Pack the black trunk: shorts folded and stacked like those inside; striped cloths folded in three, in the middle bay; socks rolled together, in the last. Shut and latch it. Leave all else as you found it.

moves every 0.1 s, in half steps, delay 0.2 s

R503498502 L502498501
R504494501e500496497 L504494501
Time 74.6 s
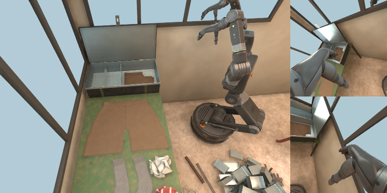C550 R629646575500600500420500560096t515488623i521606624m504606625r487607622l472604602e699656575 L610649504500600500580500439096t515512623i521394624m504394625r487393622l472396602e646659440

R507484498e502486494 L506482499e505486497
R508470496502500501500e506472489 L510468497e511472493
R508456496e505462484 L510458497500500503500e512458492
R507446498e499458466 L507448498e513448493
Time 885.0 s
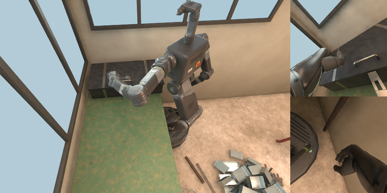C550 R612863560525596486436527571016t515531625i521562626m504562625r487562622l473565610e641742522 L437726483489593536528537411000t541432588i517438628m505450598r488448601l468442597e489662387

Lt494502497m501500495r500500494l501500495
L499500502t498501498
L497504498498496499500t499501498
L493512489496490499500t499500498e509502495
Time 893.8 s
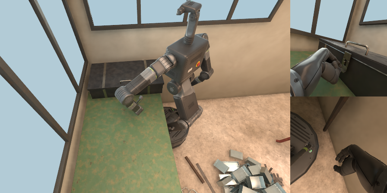C550 R612863560525596486436527571016t515531625i521562626m504562625r487562622l473564610e641742522 L458766479490542590588546488000t521456580i517451625m507456575r490460566l478461560e466691411

L503454464487510510500
L500452464488508508500
L499452466491506508500
L499454466492504507500
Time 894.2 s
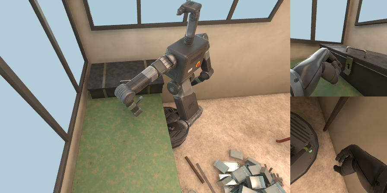C550 R612863559525596486436527572016t515531625i521562626m504562625r487562622l473564610e641742522 L459758470492550586584550478000t521456580i517452625m507456575r490460566l478461560e469678404

L499454466493504505500
L498452468493504505500
L495450468494504508500
L492450468494504508500
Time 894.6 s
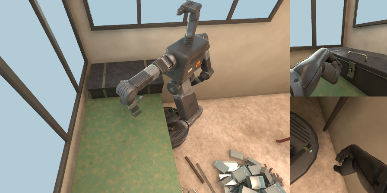C550 R612863559525596486435527571016t515531625i521562626m504562625r487562622l473565610e641742522 L459748462493555583581552473000t521456580i517452625m507456575r490460566l478461560e473665398

L491450470492504507500
L492450471493504505500e538442484
L493458477495504503500e532454489
L496470486498504503500
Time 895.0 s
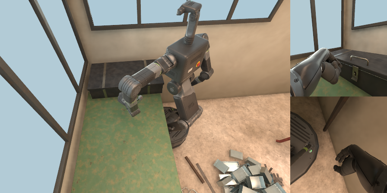C550 R612863559525596486436527571016t515531625i521562626m504562625r487562622l473565610e641742522 L457739455492559581578554468000t521456580i517452625m507456575r490460566l478461560e479653395

L497482495498502503500
hold
hold
hold
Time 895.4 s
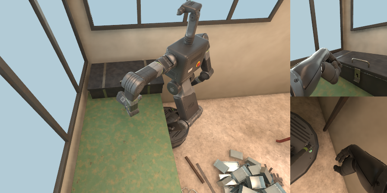C550 R612863560525596486435527571016t515531625i521562626m504562625r487562622l473565610e641742522 L456733452492560579576555465000t521456580i517452625m507456575r490460566l478461560e483646394

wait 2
Lt500500508i499491502m499500504
Lt498509529i499475504m499499520r500501513l501502505
Lt495533542i499458502m498472543r499492537l500500526
Lt495550532i503452498m498445543r498456553l497475546
Lt497544513i502466496m499449526r498439539l493440537
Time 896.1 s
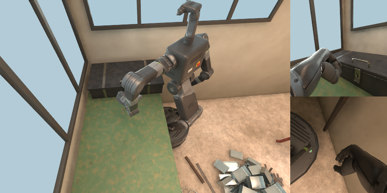C550 R612863559525596486435527571016t515531625i521562626m504562625r487562622l473565610e641742522 L456733452492560579576555465000t521456592i516444627m506457582r490461570l478462561e484645394

Lt499526500i504480496m500468506r499451514l494439513
Lt499511498m500485500r500478500l498463495
Lr500488498l500487494
hold
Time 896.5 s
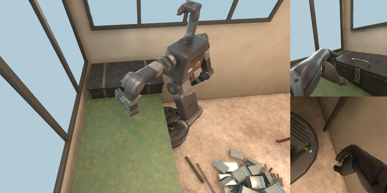C550 R612863559525596486436527571016t515531625i521562626m504562625r487562622l473565610e641742522 L456733452492560579576555465094t516508624i519398625m504402626r488405624l472410608e484646394

Ll500497499
hold
hold
hold
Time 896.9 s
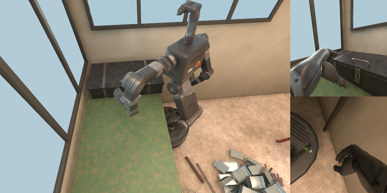C550 R612863559525596486435527571016t515531625i521562626m504562625r487562622l473564610e641742522 L456733452492560579576555466096t515512623i521394624m504394626r488393622l472396602e484646394

hold
hold
hold
hold
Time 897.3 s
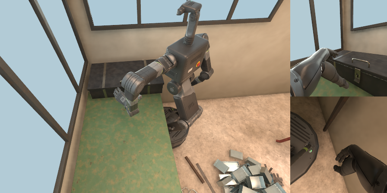C550 R612863560525596486435527571016t515531625i521562626m504562625r487562622l473565610e641742522 L456733452492560579576555466096t515513623i521394624m504394626r488393622l472397603e484645394

hold
hold
hold
hold
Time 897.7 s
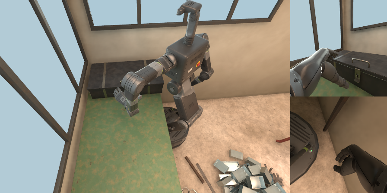C550 R612863560525596486435527571016t515531625i521562626m504562625r487562622l473565610e641742522 L456733452492560579576555466096t515513623i521394624m504394626r488393622l472397603e484645394

done
